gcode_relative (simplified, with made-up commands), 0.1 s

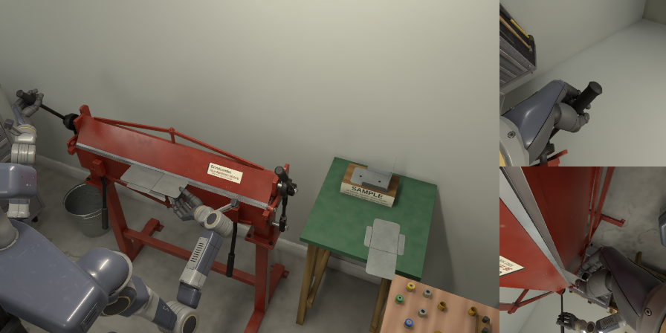R 570 -102 827, 42 87 27, 12 24 -96, 4, tips 16 37 124, 22 55 125, 4 56 126, -13 55 122, -28 53 108. L 593 456 1061, 96 -9 26, -8 -100 -5, 1, tips 14 -37 123, 25 -56 125, 4 -51 125, -14 -59 123, -30 -62 112. Base. Camera -290 -723 1945, 66 28 -69, 39 -92 0

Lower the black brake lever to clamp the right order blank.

T1 G91 G1 X-5.2 Y-7.1 Z-3.6 A-1.1 B0.0 C-0.5 S33.6
T1 M100 (thumb) 0.0 -7.3 1.0
T1 M100 (index) -1.0 6.1 1.0
T1 M100 (middle) -0.7 6.1 1.0
T1 M100 (ring) -0.1 4.6 0.0
T1 M100 (little) -0.2 3.7 0.0
T2 G91 G1 X0.4 Y-0.1 Z0.2 A0.0 B0.5 C-0.1 S36.3
T2 M100 (thumb) 0.7 8.4 0.0
T2 M100 (index) -1.7 -5.4 -0.1
T2 M100 (middle) -0.1 -11.3 0.0
T2 M100 (ring) 1.1 -4.4 0.0
T2 M100 (little) 0.3 -5.3 0.0
